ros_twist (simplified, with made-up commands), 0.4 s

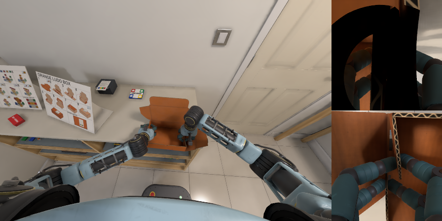R 412 -94 838, 0 1 -100, 0 100 1, 0, tips 18 7 122, 19 20 130, -19 7 126, -19 -7 126. L 455 125 845, 76 -3 -65, 5 100 0, 3, tips 19 12 130, 19 -8 131, -19 -8 129, -19 12 130. Base. Head 4 52. Camera 127 6 1446, 62 4 -79, 7 -100 0

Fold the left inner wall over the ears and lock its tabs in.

right_twist: {linear: {x: -0.001, y: -0.001, z: 0.001}, angular: {x: 0.00, y: 0.00, z: 0.00}}
right_gripper: {position: 0.000}
right_thumb: {thumb_x: 0.000, thumb_y: 0.000, thumb_z: 0.000}
right_index: {index_x: 0.000, index_y: 0.000, index_z: 0.000}
right_middle: {middle_x: 0.000, middle_y: 0.000, middle_z: 0.000}
right_ring: {ring_x: 0.000, ring_y: 0.000, ring_z: 0.000}
left_twist: {linear: {x: -0.008, y: -0.001, z: -0.030}, angular: {x: -0.03, y: -0.35, z: 0.01}}
left_gripper: {position: 0.000}
left_thumb: {thumb_x: -0.002, thumb_y: 0.016, thumb_z: 0.008}
left_index: {index_x: 0.000, index_y: -0.021, index_z: 0.014}
left_middle: {middle_x: 0.000, middle_y: -0.021, middle_z: 0.011}
left_ring: {ring_x: 0.000, ring_y: 0.022, ring_z: 0.013}
cmd_vel: {linear: {x: 0.000, y: 0.000}, angular: {z: 0.000}}
head: {pan: 0.00, tilt: 0.00}
